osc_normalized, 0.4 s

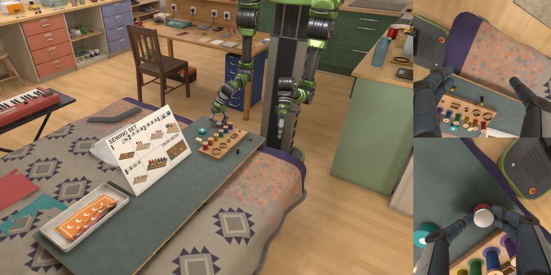R 429 -199 27, -3 3 -100, -76 65 4, 27, tips 0 -22 144, 12 23 146, -12 23 146. L 517 230 177, 1 0 -100, 94 34 1, 100, tips 0 59 146, 12 -58 146, -12 -58 146. Base. Camera 1828 671 1042, -68 -47 -56, -56 83 -1

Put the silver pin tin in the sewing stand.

[0.004, 0.003, 0.137, 0.000, 0.000, 0.000, 0.81, 0.000, 0.000, 0.000, 0.000, 0.000, 0.000, 0.000, 0.000, 0.000, 0.000, 0.000, 0.000, 0.000, 0.000, 0.000, -0.58, 0.000, 0.000, 0.000, 0.000, 0.000, 0.000, 0.000, 0.000, 0.000, 0.000, 0.000, 0.000]
